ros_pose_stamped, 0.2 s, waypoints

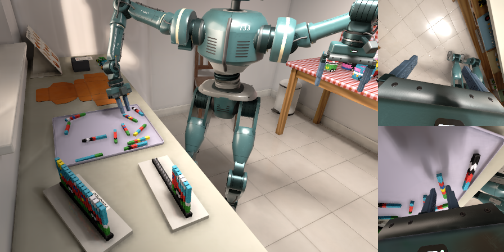R 225 -447 48, 12 32 -94, -94 34 0, 24. L 348 391 361, 0 0 -100, 0 -100 0, 110. Base. Camera 1187 164 628, -82 -24 -51, -31 95 4
right_pose: {position: {x: 0.2250, y: -0.4467, z: 0.0483}, orientation: {x: -0.564, y: 0.807, z: 0.100, w: 0.143}}
right_gripper: {position: 0.0243}
left_pose: {position: {x: 0.3481, y: 0.3912, z: 0.3612}, orientation: {x: 1.000, y: 0.000, z: 0.000, w: 0.000}}
left_gripper: {position: 0.1100}
base: {forward: 0.0000, left: 0.0000, turn_left: 0.000}

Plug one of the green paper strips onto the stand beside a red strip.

right_pose: {position: {x: 0.2278, y: -0.4365, z: 0.0277}, orientation: {x: -0.564, y: 0.807, z: 0.100, w: 0.143}}
left_pose: {position: {x: 0.3480, y: 0.3912, z: 0.3606}, orientation: {x: 1.000, y: 0.001, z: 0.000, w: 0.000}}
base: {forward: -0.0001, left: 0.0001, turn_left: 0.000}
